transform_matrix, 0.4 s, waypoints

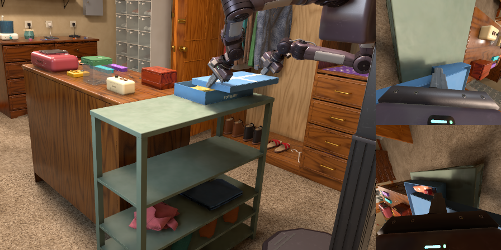R 535 -181 1015, 58 -5 -81, -81 3 -58, 0. L 547 222 1015, 59 2 -81, 81 -3 58, 0. Base. Camera -475 1421 1362, 65 -68 -33, -71 -70 5
right matrix: -0.049 -0.812 0.582 0.535 -0.999 0.027 -0.046 -0.181 0.022 -0.583 -0.812 1.015; gripper: 0.000
left matrix: 0.009 0.811 0.585 0.547 0.999 -0.026 0.021 0.222 0.032 0.585 -0.810 1.015; gripper: 0.000
base: 0.000 0.000 0.000

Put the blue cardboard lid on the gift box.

right matrix: -0.045 -0.810 0.585 0.580 -0.999 0.028 -0.037 -0.184 0.014 -0.586 -0.810 1.016
left matrix: 0.017 0.806 0.592 0.593 1.000 -0.027 0.009 0.203 0.023 0.591 -0.806 1.017
